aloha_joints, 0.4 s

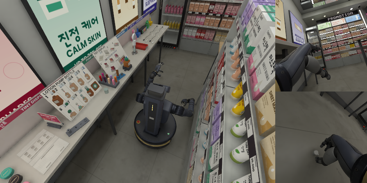R joints 36 26 -27 50 71 -61 -67, 609 -271 51, 0 1 -100, 55 83 0, 25, tips 15 19 124, 15 74 126, 7 44 74, -10 40 66, -21 39 59. L joints 48 8 -8 122 12 -66 29, 611 132 655, 82 -41 -41, -50 -16 -85, 96, tips 15 12 123, 21 -106 124, 4 -106 125, -13 -107 122, -28 -104 102. Torso joints 51. Base. Camera -854 -199 1731, 62 31 -72, 42 -91 -3
[0.833, 0.136, -0.141, 2.129, 0.218, -1.156, 0.504, 1.00, 0.015, 0.012, 0.123, 0.021, -0.106, 0.124, 0.004, -0.106, 0.125, -0.013, -0.107, 0.122, -0.028, -0.104, 0.102, 0.634, 0.456, -0.466, 0.864, 1.243, -1.062, -1.176, 0.26, 0.015, 0.019, 0.124, 0.015, 0.074, 0.126, 0.007, 0.044, 0.074, -0.010, 0.040, 0.066, -0.021, 0.039, 0.059, 0.051, 0.000, 0.000, 0.000]

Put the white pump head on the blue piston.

[0.833, 0.136, -0.141, 2.129, 0.218, -1.156, 0.504, 1.00, 0.015, 0.012, 0.123, 0.021, -0.106, 0.124, 0.004, -0.106, 0.125, -0.013, -0.107, 0.122, -0.028, -0.104, 0.102, 0.633, 0.457, -0.468, 0.865, 1.242, -1.061, -1.173, 0.78, 0.015, -0.009, 0.124, 0.022, 0.104, 0.125, 0.005, 0.081, 0.123, -0.010, 0.041, 0.065, -0.021, 0.039, 0.059, 0.051, 0.000, 0.000, 0.000]
